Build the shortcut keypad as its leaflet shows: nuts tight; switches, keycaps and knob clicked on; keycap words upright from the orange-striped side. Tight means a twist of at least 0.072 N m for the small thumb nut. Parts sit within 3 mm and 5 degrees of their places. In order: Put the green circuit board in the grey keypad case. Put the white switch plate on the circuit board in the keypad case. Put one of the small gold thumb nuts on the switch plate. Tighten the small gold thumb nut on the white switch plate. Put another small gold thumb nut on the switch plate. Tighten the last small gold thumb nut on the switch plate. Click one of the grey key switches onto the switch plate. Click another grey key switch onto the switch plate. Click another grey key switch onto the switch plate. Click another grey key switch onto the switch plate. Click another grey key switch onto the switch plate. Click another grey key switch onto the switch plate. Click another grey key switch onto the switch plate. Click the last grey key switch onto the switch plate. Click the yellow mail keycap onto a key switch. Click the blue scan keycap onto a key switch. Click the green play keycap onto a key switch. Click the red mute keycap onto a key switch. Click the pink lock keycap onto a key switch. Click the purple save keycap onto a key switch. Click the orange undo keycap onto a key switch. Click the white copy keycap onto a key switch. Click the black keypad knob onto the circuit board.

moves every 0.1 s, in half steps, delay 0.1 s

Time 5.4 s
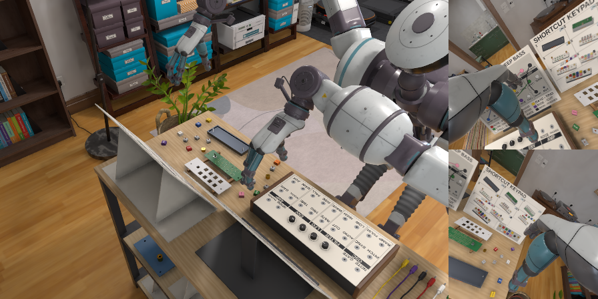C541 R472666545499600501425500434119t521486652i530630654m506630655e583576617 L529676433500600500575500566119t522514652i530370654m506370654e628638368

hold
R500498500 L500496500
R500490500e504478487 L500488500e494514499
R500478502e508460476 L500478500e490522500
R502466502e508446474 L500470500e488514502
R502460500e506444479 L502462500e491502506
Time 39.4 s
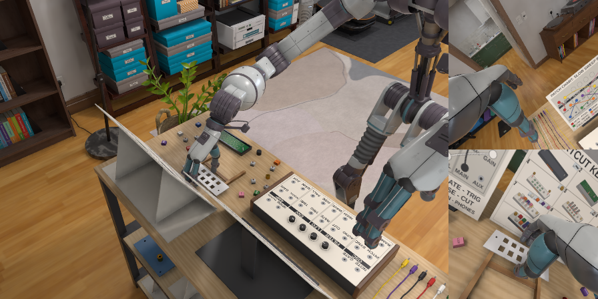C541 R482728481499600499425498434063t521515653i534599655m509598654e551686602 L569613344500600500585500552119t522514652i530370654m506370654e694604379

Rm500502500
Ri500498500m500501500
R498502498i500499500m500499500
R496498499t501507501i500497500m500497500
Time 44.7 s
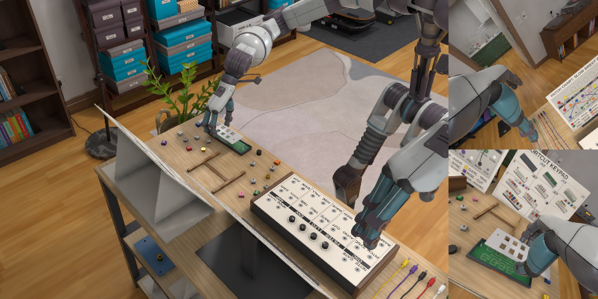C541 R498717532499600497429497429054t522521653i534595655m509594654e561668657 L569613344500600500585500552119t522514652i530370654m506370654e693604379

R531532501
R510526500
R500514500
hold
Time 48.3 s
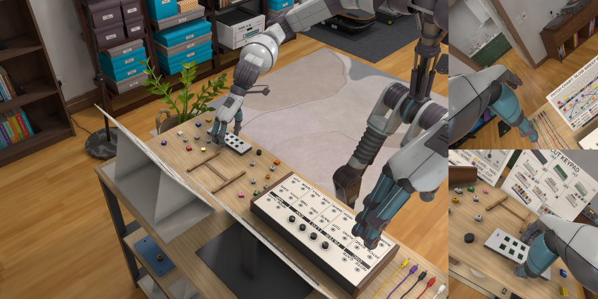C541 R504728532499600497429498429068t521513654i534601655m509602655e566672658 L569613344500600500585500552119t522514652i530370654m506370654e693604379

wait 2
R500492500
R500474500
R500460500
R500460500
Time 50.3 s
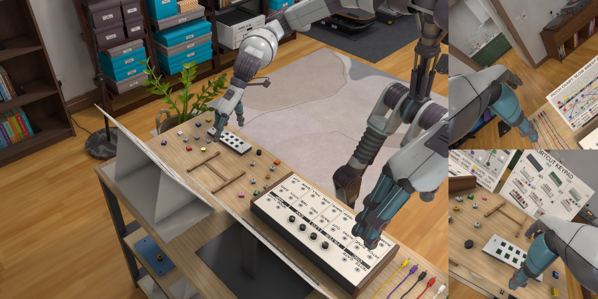C541 R504720532499600497429498429083t522488652i523627654m508555597e565669659 L569613344500600500585500552119t522514652i530370654m506370654e693604379

Rt500499500
Ri500501500
Rt500507502i500493502
R498498498t500511502i500489502
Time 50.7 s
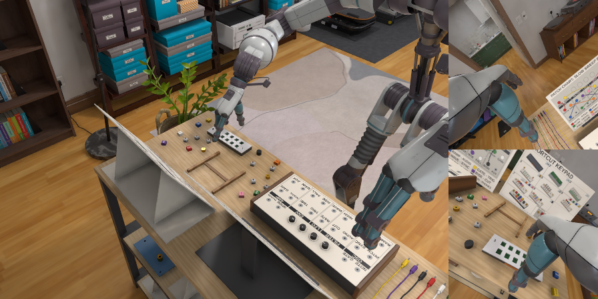C541 R504720532499600497429498429086t521486652i522630653m508554593e565669659 L569613344500600500585500552119t522514652i530370654m506370654e693604379

R493496497t500511501i500489501
R487492494t500510500i500492499
R482490493t500509499
R476488490500504500500t500510500i500495499
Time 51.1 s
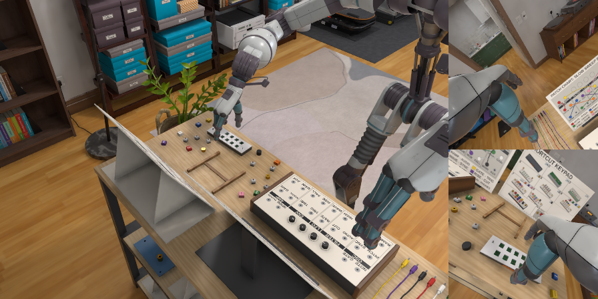C541 R502719531499600497429498429062t522501653i522613655m508554593e563670657 L569613344500600500585500552119t522514652i530370654m506370654e693604379

R470490489500508500500t500511500i500493500
R463490486502512500500t500510497i499490497
R456492481502514500500t501511490i500489491
R454498480502514500500t502510484i502490485
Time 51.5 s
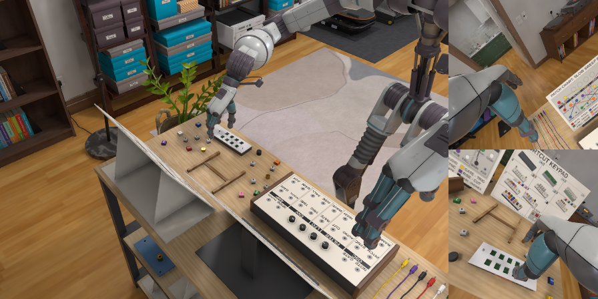C541 R495717528500600498424499435043t522515650i522601651m508554593e560672651 L569613344500600500585500552119t522514652i530370654m506370654e693604379

R454506480502516500500t502509483i503491484
R458514483502516500500t501507489i502491489
R465520484502516502500t501508495i502490495
R469524487502514502500t500509499i501490499
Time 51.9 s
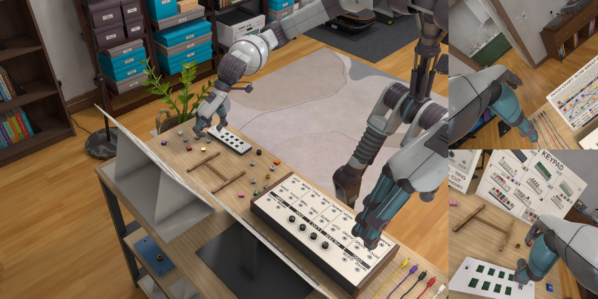C541 R487719525501600499418500442028t524524634i525591636m508554593e558676644 L569613344500600500585500552119t522514652i530370654m506370654e693604379

R476526488502510502500t500509499i501490500
R478524492502508502500i501495500
R482522493500506502500t500504500i501495500
R487518496500504500500t500503500i500499500
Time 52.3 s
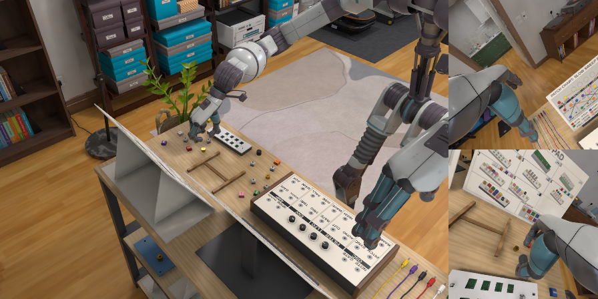C541 R481724523500600500414500449013t524535633i526580636m508554593e558680637 L569613344500600500585500552119t522514652i530370654m506370654e693604379

R491516495500502500500t500497500i500497499
R491512495t500497500i500499500
R493510497t500501500
Rt500504500
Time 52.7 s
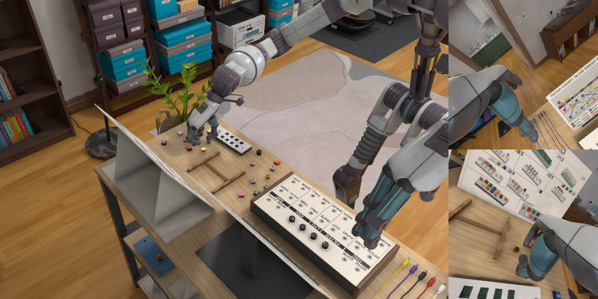C541 R480727522500600500414501449013t524533633i526578635m508554593e558681635 L569613344500600500585500552119t522514652i530370654m506370654e693604379

R498502500t500505500
Rt500501499i500498499
Rt500499500i500500499
hold
Rt500502499i500498499m501500499
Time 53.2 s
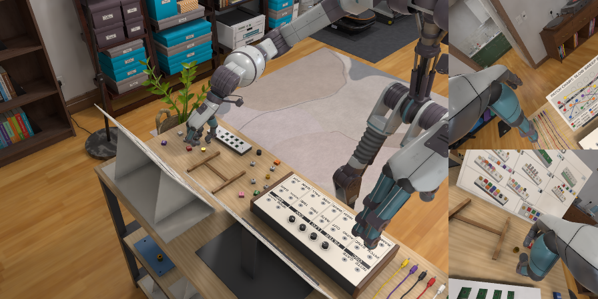C541 R479727522500600500414500449010t524536633i526578635m508554593e558681635 L569613344500600500585500552119t522514652i530370654m506370654e693604379

Rt501505498i501496499m501500496
Ri501495499
Rt500500501i500502501m500500502
hold
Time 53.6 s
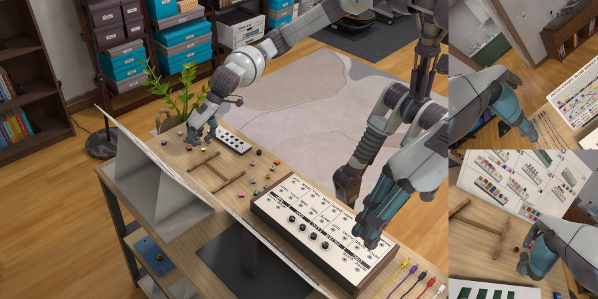C541 R479727522500600500414500449004t525540632i527574634m509554590e558681635 L569613344500600500585500552119t522514652i530370654m506370654e693604379

hold
hold
hold
R502510489
R502522479500502500500e499508482
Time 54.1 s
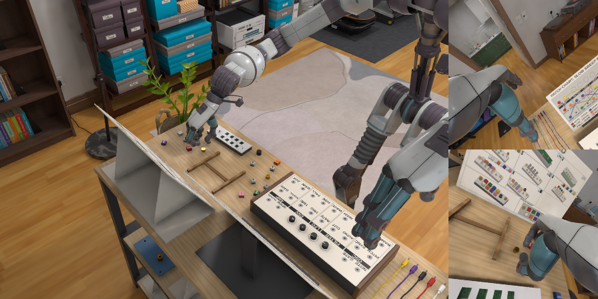C541 R479728521500600500414500449008t524538633i527578635m509554593e558681634 L569613344500600500585500552119t522514652i530370654m506370654e693604379

R502534479
R500534488
R501530496
R500520500
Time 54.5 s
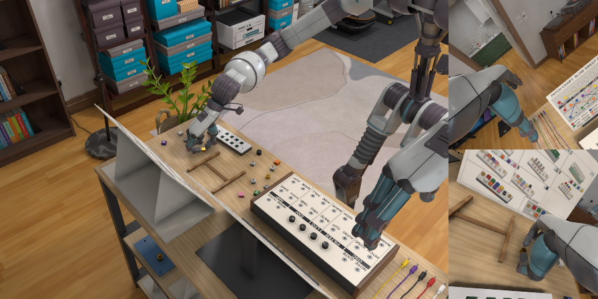C541 R479734518500600501413501450008t524538633i527578635m509554593e558683632 L569613344500600500585500552119t522514652i530370654m506370654e694604379

R500508500
hold
Ri499501501
hold
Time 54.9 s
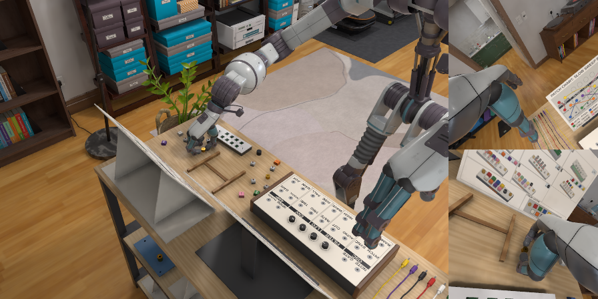C541 R479735518500600500413500450008t524538633i527578635m509554593e559684631 L569613344500600500585500552119t522514652i530370654m506370654e694604379

hold
R500500502
R500494502
hold
hold
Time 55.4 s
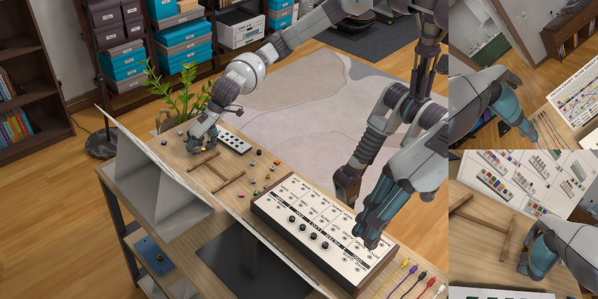C541 R480735519500600500413500450008t524538633i526578635m509554593e559684632 L569613344500600500585500552119t522514652i530370654m506370654e694604379

hold
hold
Rt500504500i501496500
Rt500505500i501495500
Ri501495500
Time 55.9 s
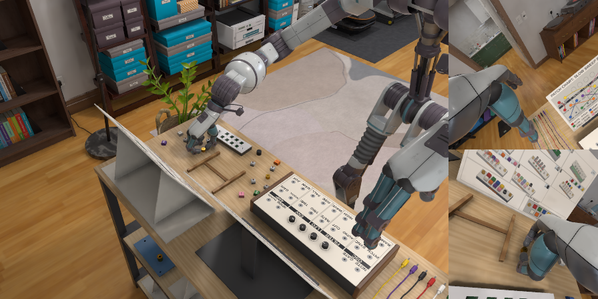C541 R479734519500600500413500450006t524540633i526577636m509554593e559684632 L569613344500600500585500552119t522514652i530370654m506370654e694604379

Rt500499500
Rt500500499i500498499m500500499
Rt500502498i500496498m500500496
Rt501505497i501495497
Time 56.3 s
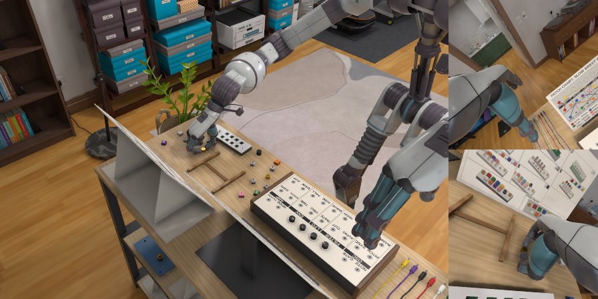C541 R479734519500600500413500450004t524540633i527574636m509554592e559684632 L569613344500600500585500552119t522514652i530370654m506370654e694604379

Rm500500496
R500494500t501506498i501495498m500500496
R500486500m500500496
R501478504m500500496
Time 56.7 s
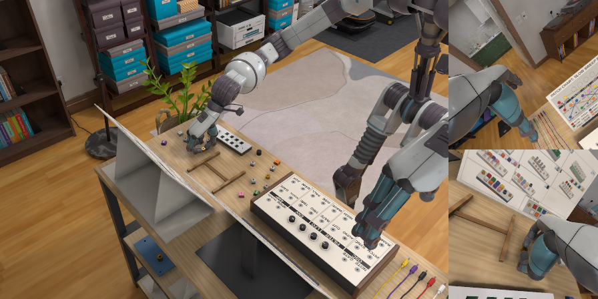C541 R479733519500600500413500450002t524542632i527573635m509554587e559684632 L569613344500600500585500552119t522514652i530370654m506370654e694604379

R503472508m500500496
R504476509t500503499i500496498m500500496
R501486506t500501500i500498499m500500497
Rm500501499
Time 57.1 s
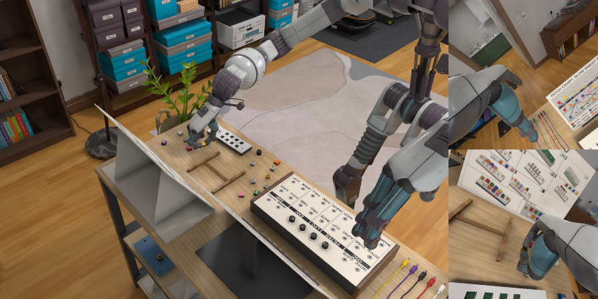C541 R480728520500600500413500450002t524541633i527574635m509554582e558682634 L569613344500600500585500552119t522514652i530370654m506370654e694604379

Rm500500501
hold
R503494504500496500500
R504484513500490500500
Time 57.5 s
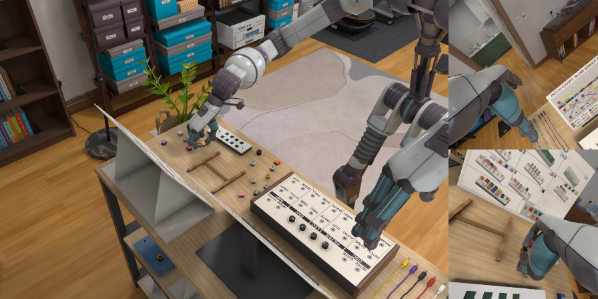C541 R480729520500600500413500450003t524541633i527574635m509555583e558682633 L569613344500600500585500552119t522514652i530370654m506370654e694604379

R506474523500474500500
R510470531500452500500t500503499m500500501
R512472534500434500500i501497499
R511476537498426498500t501504498i501496498m500501499
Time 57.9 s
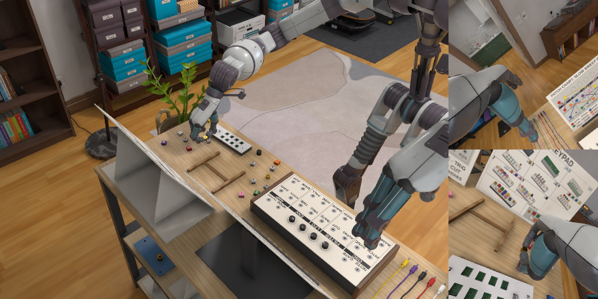C541 R482723526499600501432500426003t524541633i527574635m509554583e555672644 L569613344500600500585500552119t522514652i530370654m506370654e694604379

R511482537498424498500m500501497
R510488535498424498500t501505498i501495498
R510494535500422498500m500500497
R511500537499422496500
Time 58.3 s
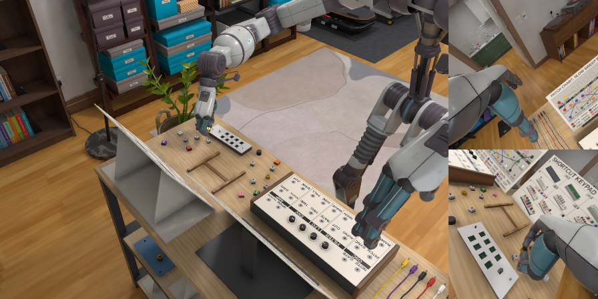C541 R484720532499600500473500404003t524541633i527573635m509555581e552663650 L569613344500600500585500552119t522514652i530370654m506370654e694604379

R511504539499426496500
R511510541500430498500t500505498
R513514538502440498500
R512520534502458498500
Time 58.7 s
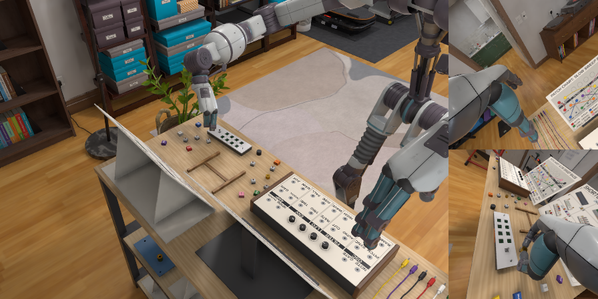C541 R487721541499600499527500404003t524542633i527573635m509555579e549660648 L569613344500600500585500552119t522514652i530370654m506370654e694604379

R509524527502478498500
R505524517
R503516506502498498500t501503499i500496498m500501499
Rt501502500i500498499m500500501
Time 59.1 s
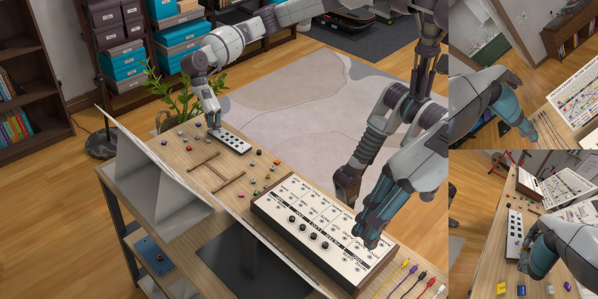C541 R488725545500600500537500407003t524542632i527573635m509555579e549661648 L569613344500600500585500552119t522514652i530370654m506370654e694604379

Rm500500503
Rm500499504
hold
L500500500
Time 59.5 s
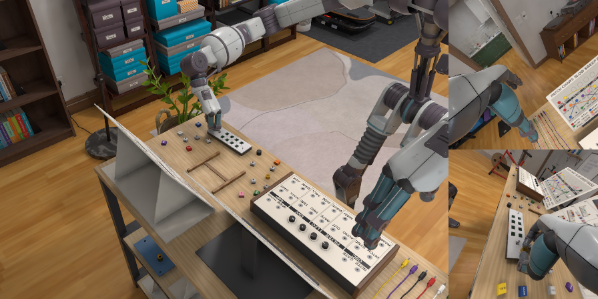C541 R488726544500600500537500407003t524541633i527574635m509555582e549661647 L569613344500600500585500552119t522514652i530370654m506370654e694604379

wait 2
R498506500
R498510500
R500512500
R500510500
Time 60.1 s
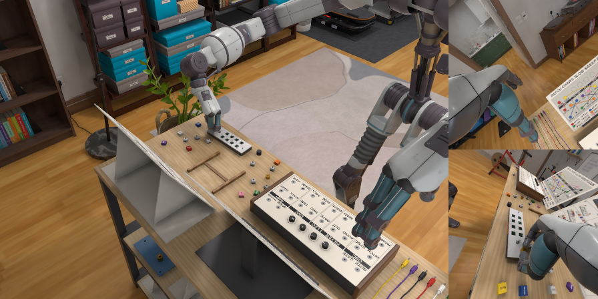C541 R488727544500600500537500407003t524541633i527574635m509555583e549662647 L569613344500600500585500552119t522514652i530370654m506370654e693604379

R500508500
R500508500
hold
hold
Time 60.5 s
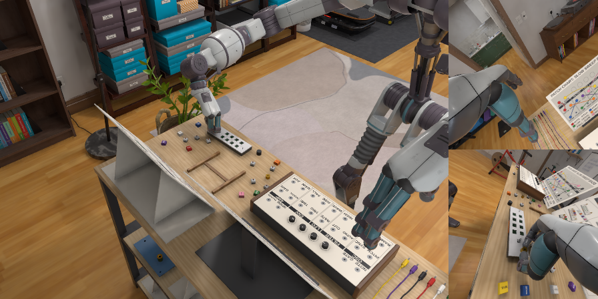C541 R488729545500600500537500407003t524541633i527574635m509555583e550663647 L569613344500600500585500552119t522514652i530370654m506370654e693604379

Rm500500501
hold
R500502500500502500500t500504499i500497499
R500500502500516500500t500505498i500496498m500500498
R500498502500534500500t501505498i501495498m500501497
R501498504500558500500t501506498m500500497
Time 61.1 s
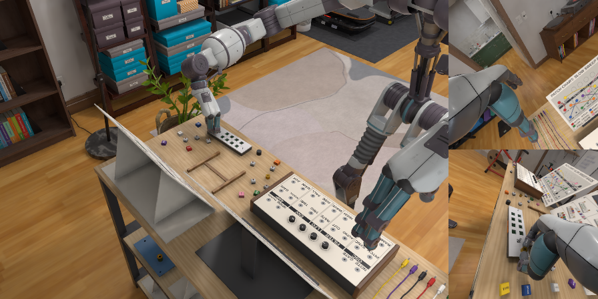C541 R488729545501600501526500403003t524541633i527573635m509555582e551662649 L569613344500600500585500552119t522514652i530370654m506370654e693604379

R499498504500576502500i501494498m500501497
R501498504498582502500
R501498504496580503500
R501500504498574500500t502506497
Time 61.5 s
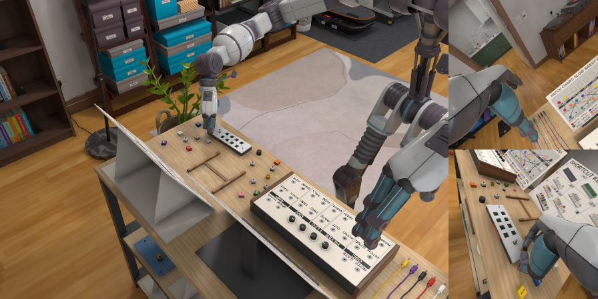C541 R488729545501600501479501402003t524542633i527573635m509556579e556660658 L569613344500600500585500552119t522514652i530370654m506370654e694604379

R500500502498572500500
R502500502498572502500
R502500502500576502500
R502498502500584502500
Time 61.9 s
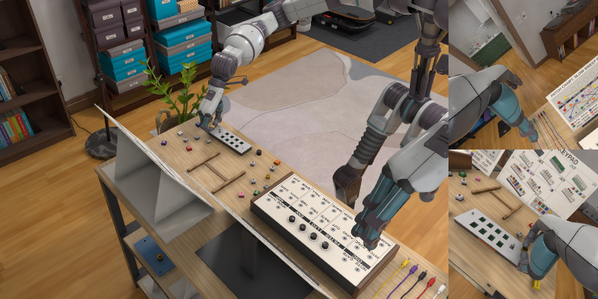C541 R488729546501600500429501429003t524542633i527573635m509556579e563663663 L569613344500600500585500552119t522514652i530370654m506370654e693604379

R502498502500592502500
R502498502503586504500
R502498500502572502500
R502498500502546502500
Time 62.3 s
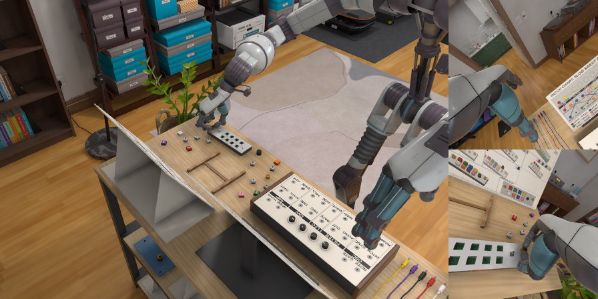C541 R488729546501600499403501474003t524542633i527573635m509556579e568675657 L569613344500600500585500552119t522514652i530370654m506370654e693604379

hold
hold
Rt501505498i501495498
R498498498502494498500t500502499i500498499
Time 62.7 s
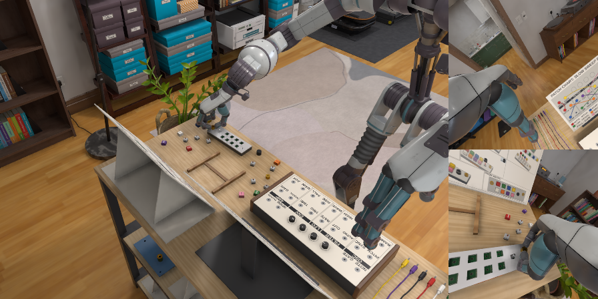C541 R489729546500600500401500488003t524542633i527573635m509556579e570681652 L569613344500600500585500552119t522514652i530370654m506370654e693604379

R498500498503476493500t500499500i500501500
R496500499504454489500
R495500497507432482500i500501500
R495500497511416480500t500499500i500501500
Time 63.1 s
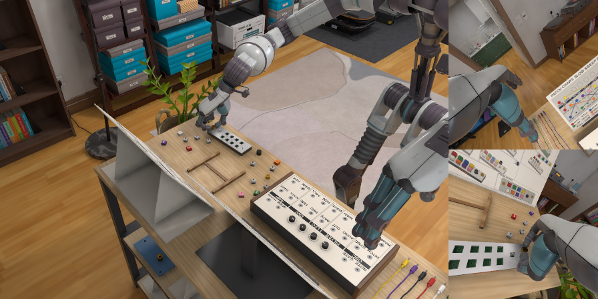C541 R489729546505600503406506467005t524540633i527574636m509556579e567677654 L569613344500600500585500552119t522514652i530370654m506370654e693604379

R495500497509412482500t500498500i500502500
R495500497508418486500
R497498496503424493500
R499500496499428496500
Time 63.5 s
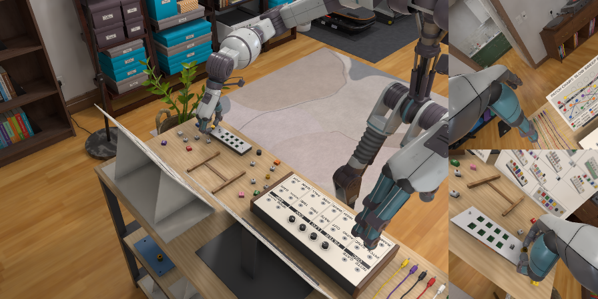C541 R488729546510598516441519422008t524538633i527576635m509556579e558666654 L569613344500600500585500552119t522514652i530370654m506370654e693604379

R500500498500430498500
R499500496500430498500
R501500496500424498500t500501500m500499502
R503500495500416498500t500502500m500499507
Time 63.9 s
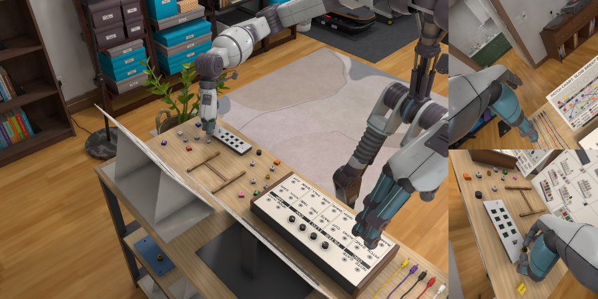C541 R488729546501598519493519402008t524538633i527576636m509556579e552663650 L569613344500600500585500552119t522514652i530370654m506370654e693604379

R503500495500420498500i499501500m500499508
R501500496500430498500t500501500m500500507
R502500498500454500500i500501500m500500505
hold
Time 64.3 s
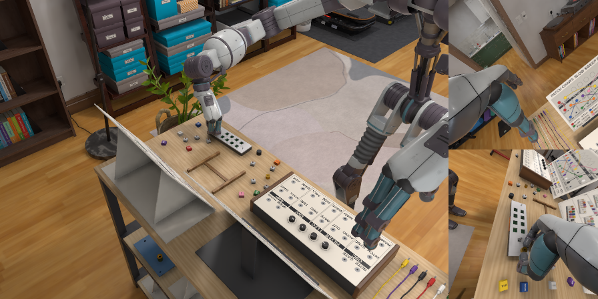C541 R487728545493598517537519409007t524539633i526577636m509555587e548663644 L569613344500600500585500552119t522514652i530370654m506370654e693604379

hold
R500500500
Ri500499500m500500504
Ri500495500
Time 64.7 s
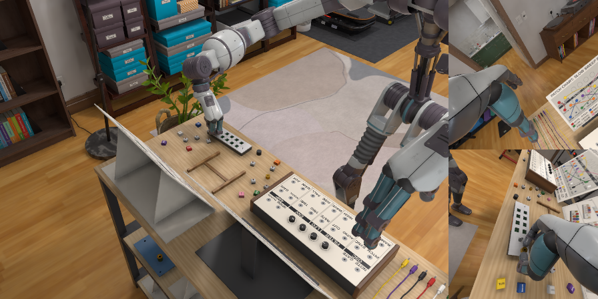C541 R488728545492598517540519410007t524539633i527577636m509555590e547663643 L569613344500600500585500552119t522514652i530370654m506370654e693604379

R500500500502502498500
R500500500502506498500i500495500
R500500500500510500500i500499499
R500500502500526500500t501504499i501498498m500500498
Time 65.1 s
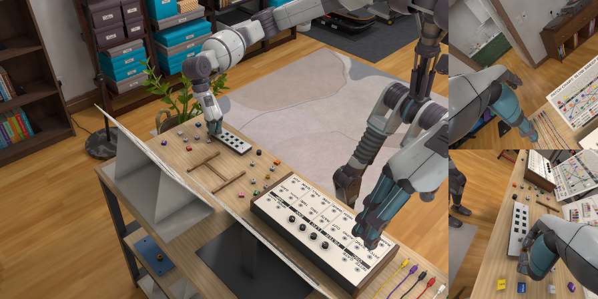C541 R488729545493598518537519409005t524539634i527573636m509555593e547663643 L569613344500600500585500552119t522514652i530370654m506370654e694604379

R498500502500544500500t501506497i501496497m500499496
R498500502500562500500t501507497i501495497
R499500504500576500500m500500496
R498500502500580502500t501506498i501494498m500500496
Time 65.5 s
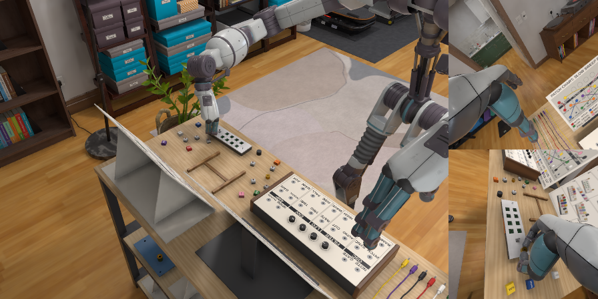C541 R487729545500598520506520402003t524541633i527573635m509554590e550663646 L569613344500600500585500552119t522514652i530370654m506370654e693604379

R500500502498576502500m500500496
R500500502498572502500m500500496
R501500504498568502500i501495498m500500496
R501500504500570502500
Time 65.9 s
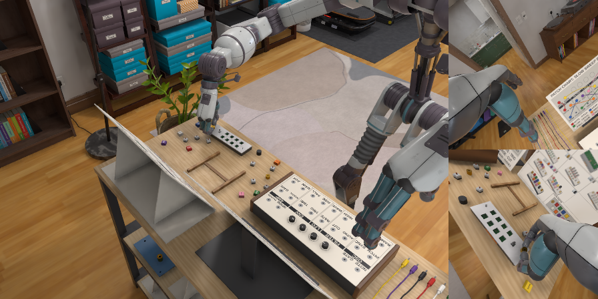C541 R488729546510598517450520416003t524541633i527572635m509554584e555664654 L569613344500600500585500552119t522514652i530370654m506370654e694604379

R503500504500576500500m500500496
R502502502500584500500
R502500502500590502500
R504500501502594502500m500501498e515544471
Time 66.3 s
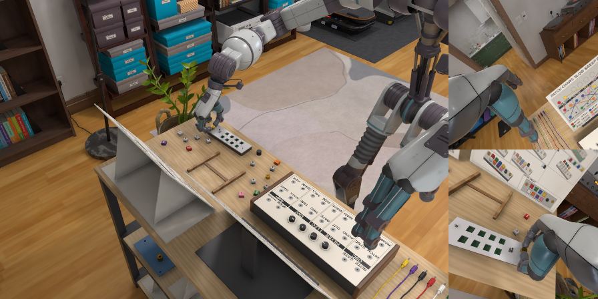C541 R488729546518598510416520449003t523541633i527572635m509554580e558667654 L569613344500600500585500552119t522514652i530370654m506370654e693604379

R504500501502594502500
R504500501502596502500
R504500501502594500500
R504500499504584499500
